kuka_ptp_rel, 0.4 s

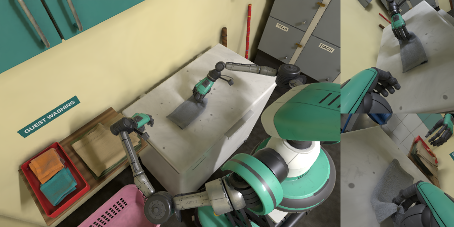R joints 78 36 -80 74 114 -61 -74, 559 -73 891, 12 11 -99, -11 99 10, 0, tips 17 48 121, 25 60 126, 3 58 125, -12 53 122, -28 55 109. L joints 59 62 -38 85 104 -81 -52, 522 317 999, 1 -6 -100, -39 92 -6, 55, tips 15 -12 124, 21 -81 126, 4 -82 125, -13 -82 122, -28 -84 109. Torso joints 261. Base. Camera 11 512 1906, 47 -31 -83, -60 -80 -4

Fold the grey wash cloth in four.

R: PTP_REL {A1 4.42, A2 -1.84, A3 -1.50, A4 2.51, A5 -4.34, A6 -1.26, A7 8.01}
R: SET_thumb({thumb_x -2.3, thumb_y -12.9, thumb_z 9.1})
R: SET_index({index_x 0.3, index_y 7.2, index_z 4.2})
R: SET_middle({middle_x -0.1, middle_y 3.0, middle_z 2.1})
R: SET_little({little_x 0.9, little_y -1.6, little_z 0.0})
L: GRIP(55.1)
